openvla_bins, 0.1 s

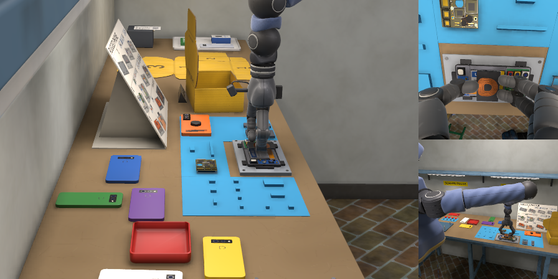R 124 13 1737, -3 94 33, -2 -33 94, 35, tips 0 -30 159, 15 28 160, -15 28 160. Base. Camera 622, 3 -94 -33

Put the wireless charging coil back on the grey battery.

128 129 128 128 128 128 33 128 128 128 128 128 128 128 128 128 128 128 128
